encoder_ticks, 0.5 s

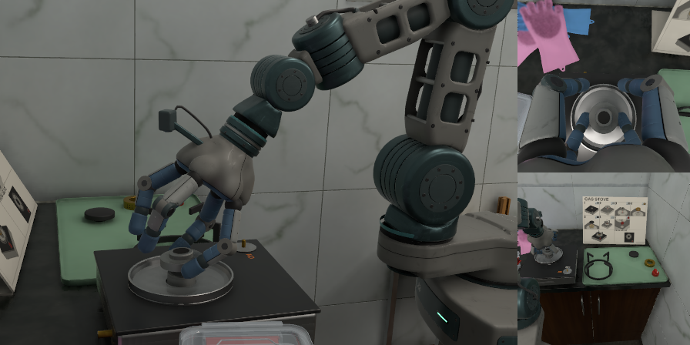R joints -19 10 -16 139 -3 21 132, 583 136 129, 57 15 -81, -37 -83 -42, 74, tips 0 -45 157, 45 0 158, 0 48 158, -48 0 158. Torso joints 554. Base. Camera 558 975 453, -11 -96 -26, -99 10 5
1829,2157,1869,3628,2011,2288,3551,74,0,-45,157,45,0,158,0,48,158,-48,0,158,554,0,0,2048

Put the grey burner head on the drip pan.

1829,2157,1882,3642,2011,2263,3549,59,0,-45,157,46,0,158,0,18,150,-19,0,149,554,0,0,2048
